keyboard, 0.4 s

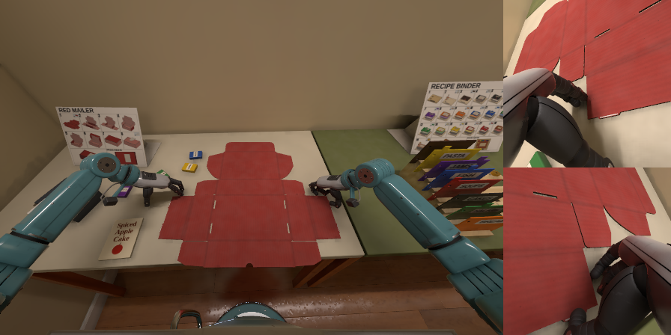R 265 562 345, 11 99 -12, -63 17 76, 29, tips 16 17 107, 16 78 109, 6 44 74. L -313 545 343, -8 100 -3, -88 -8 -47, 96, tips 15 11 123, 21 -104 125, 5 -106 125. Base. Head 0 48. Camera 565, 0 74 67, 100 0 0

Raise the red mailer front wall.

R> a36 r41 s21 i1 e1 j1 L> d44 r42 s6 e1 l1 middle -1 -1 0
